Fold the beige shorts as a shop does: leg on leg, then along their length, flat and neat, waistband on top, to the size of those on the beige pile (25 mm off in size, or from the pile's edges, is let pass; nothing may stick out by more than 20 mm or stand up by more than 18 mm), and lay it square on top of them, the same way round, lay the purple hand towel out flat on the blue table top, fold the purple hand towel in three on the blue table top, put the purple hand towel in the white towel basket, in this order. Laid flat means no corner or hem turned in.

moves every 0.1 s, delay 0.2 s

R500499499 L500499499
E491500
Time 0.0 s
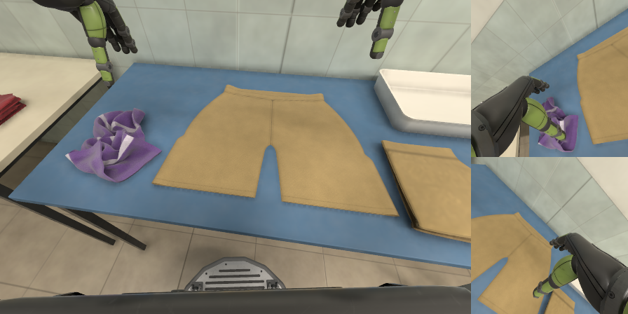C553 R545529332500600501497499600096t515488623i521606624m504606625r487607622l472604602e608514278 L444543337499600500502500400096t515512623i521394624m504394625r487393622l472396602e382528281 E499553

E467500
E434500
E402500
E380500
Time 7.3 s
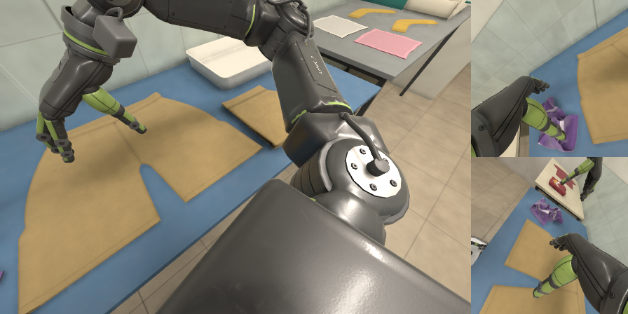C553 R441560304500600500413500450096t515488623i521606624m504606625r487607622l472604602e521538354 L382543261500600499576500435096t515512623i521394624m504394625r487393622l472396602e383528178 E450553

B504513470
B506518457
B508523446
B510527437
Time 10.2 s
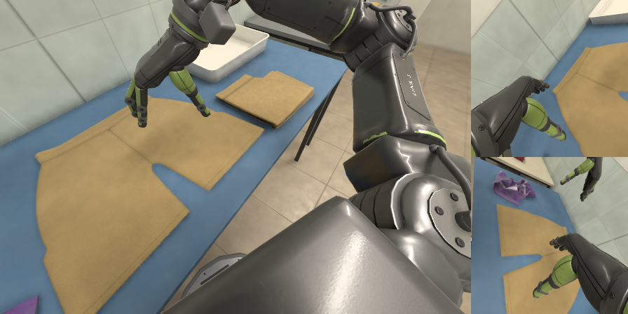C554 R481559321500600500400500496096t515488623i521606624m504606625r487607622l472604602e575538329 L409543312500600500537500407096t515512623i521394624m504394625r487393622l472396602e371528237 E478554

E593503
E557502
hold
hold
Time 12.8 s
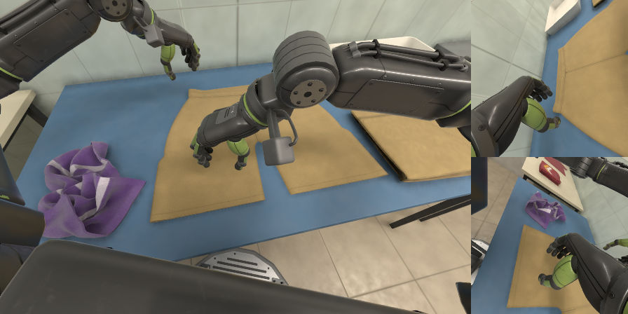C555 R486581300500600500401500514050t515514624i521579625m504579625r488580622l473582609e583543299 L461574373490598518421503439050t515486624i521421625m504421625r488420622l473418609e390548304 E510555

R466516487500492501500 L497523519504516503500e507509506
R466515486500491501500 L497522519504516503500e509511507
R468515488500492500500 L497521517503515503500e511510509
R471514489500493500500 L497520516503514503500
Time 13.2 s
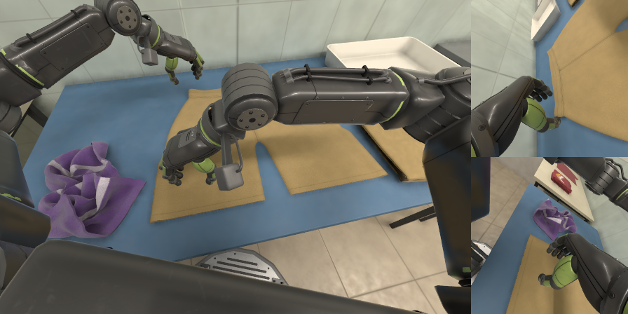C555 R470589295500600500400500501050t515514624i521579625m504579625r488580622l473582609e568548304 L460586383491596525408502460050t515486624i521421625m504421625r488420622l473418609e394552307 E510555

R475512490501494501500e473507504 L498517514503512503500
R479508491501495501500e478503502 L499513511503510503500
R485507493500496500500 L499510508502508502500
R488506494500497500500 L500509506501506502500
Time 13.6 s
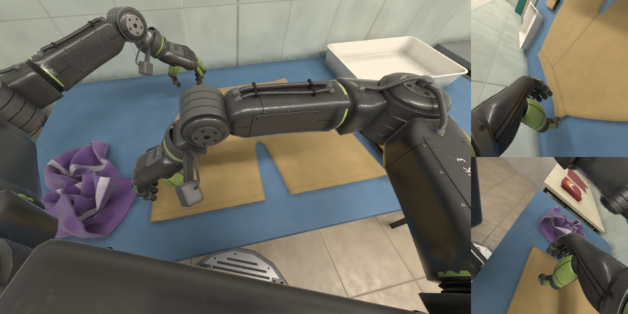C555 R458595291500600500400500491050t515514624i521579625m504579625r488580622l473582609e556550305 L459594390492595531402499478050t515486624i521421625m504421625r488420622l473418609e399556310 E510555

R492503496500498501500 L500505505501504501500
R495501497 L500502502501503501500
hold
hold
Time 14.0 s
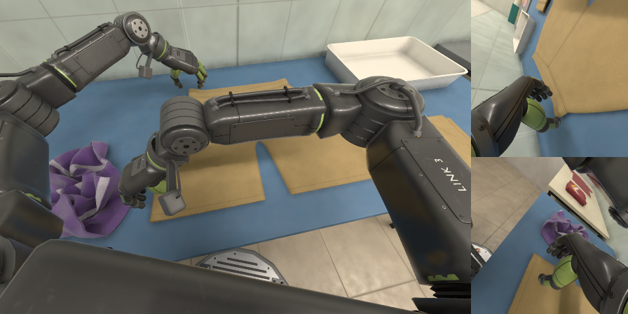C555 R453597289500600500401500487050t515514624i521579625m504579625r488580622l473582609e551551305 L459597393493594533401497487050t515486624i521421625m504421625r488420622l473418609e401557312 E510555

hold
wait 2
L501497498
R502499499
hold
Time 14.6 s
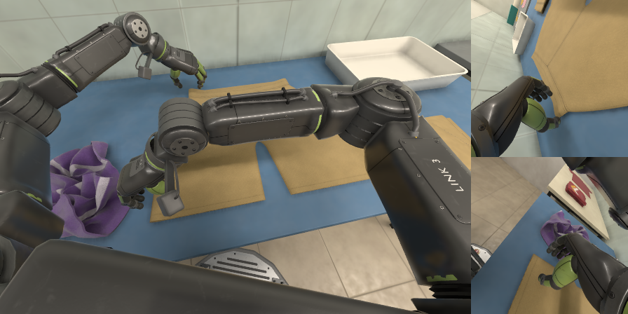C555 R453597289500600500401500487050t515514624i521579625m504579625r488580622l473582609e551552305 L459597393493594533401497488050t515486624i521421625m504421625r488420622l473418609e401557311 E510555

hold
hold
R500504499501499500500 L501503500500500499500
R500509498501499499500 L501508502501499498500
R500513497 L501513504501499497500
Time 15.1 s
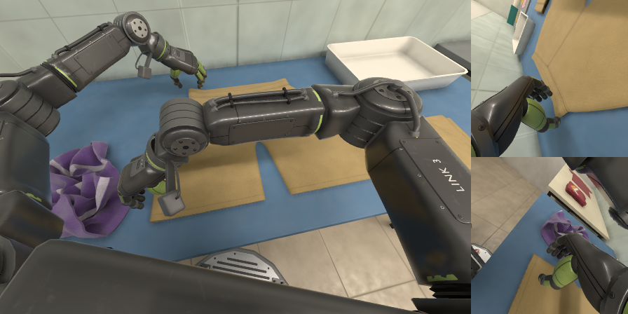C555 R453597289500600500401500487050t515514624i521579625m504579625r488580622l473582609e551552305 L459597393493594534401497488050t515486624i521421625m504421625r488420622l473418609e401557311 E510555

R500516497500500499500 L500516505501499496500
R500516497500500499500 L500516504501498496500
R500514497500500499500 L500513503501498496500
R500511498501500499500 L500510502
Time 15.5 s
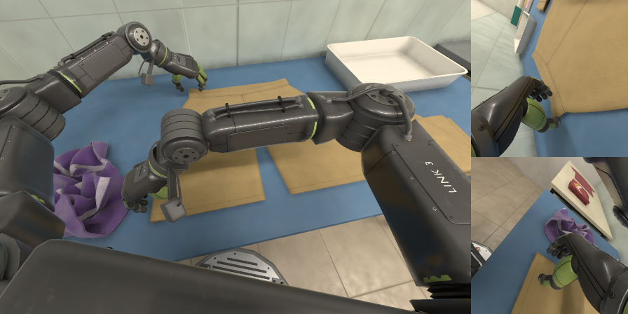C555 R453604288502600500401502486050t515514624i521579625m504579625r488580622l473582609e550555305 L459604395497594534401502486050t515486624i521421625m504421625r488420622l473418609e402562311 E510555

R501508498e497509499 L501508502501500498500
R501505499e500511499 L501504501
R501503499e499513498 L501502500
hold
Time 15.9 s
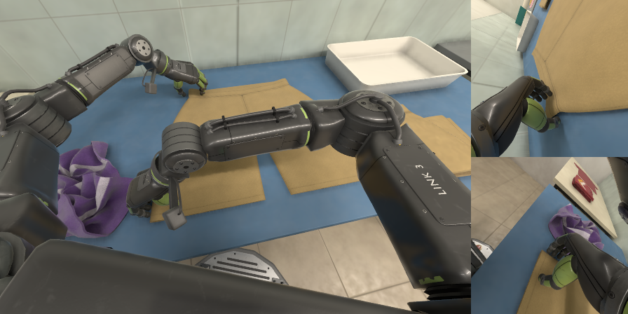C555 R453609288503600501401503486050t515514624i521579625m504579625r488580622l473582609e549559305 L459609397501594535401507485050t515486624i521421625m504421625r488420622l473418609e402565311 E510555

hold
hold
hold
R500500499 L500500499
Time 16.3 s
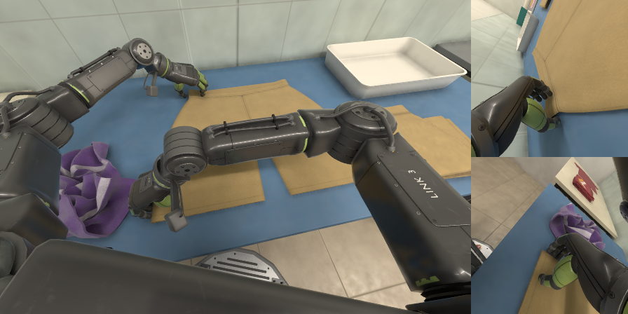C555 R453610288503600501401503486050t515514624i521579625m504579625r488580622l473582609e549562305 L459610397501594535401507485050t515486624i521421625m504421625r488420622l473418609e402565311 E510555

R501501499 L500501499
R501501499 L501501499
R501501499500500499500 L501502499
Lt501500500
hold
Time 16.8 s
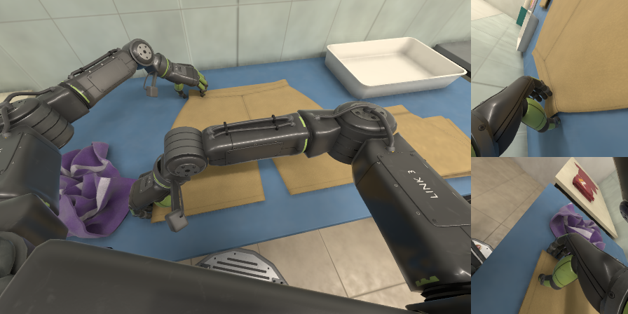C555 R452611288503600501401503486050t515514624i521579625m504579625r488580622l473582609e549562305 L459610397501593536401507485050t514486624i521421625m504421625r488420622l473418609e402565311 E510555

R501502499
hold
Rt501506500i500495500m500496500r500495500l500495500 Lt501495500i500505500m500504500r500505500l500505500
R501501499
Rt500505500m500496500r500495500 Li500505500m500504500r500505500l500505500
Rt500505500i500496500m500496500r500495500l500495500 L501501499t501495500i500505500m500504500r500505500l500505500
